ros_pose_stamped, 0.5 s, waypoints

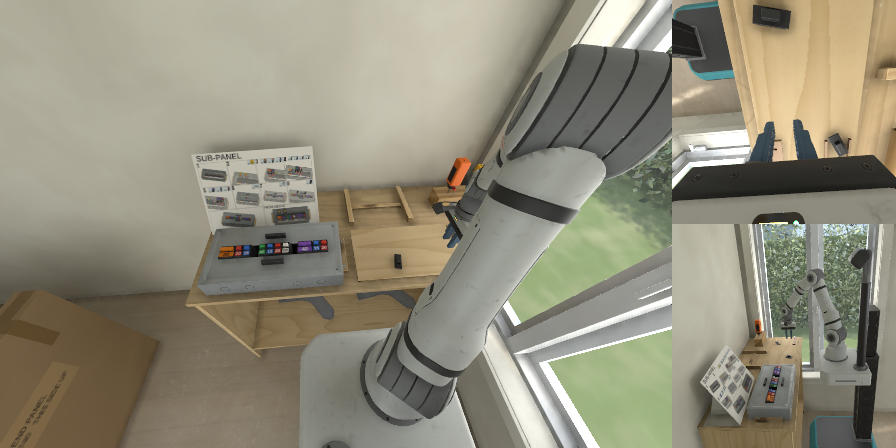R 400 -255 118, 0 1 -100, 100 0 0, 24. Base. Head -5 49. Camera 1 144 694, 65 -6 -75, -9 -100 0
pose: {position: {x: 0.3997, y: -0.2551, z: 0.1179}, orientation: {x: -0.709, y: -0.705, z: -0.004, w: 0.003}}
gripper: {position: 0.0236}
base: {forward: 0.0000, left: 0.0000, turn_left: 0.000}
head: {pan: -0.086, tilt: 0.856}

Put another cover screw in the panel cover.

pose: {position: {x: 0.3753, y: -0.4185, z: 0.0968}, orientation: {x: -0.709, y: -0.706, z: 0.000, w: 0.002}}
base: {forward: 0.0001, left: 0.0000, turn_left: 0.000}
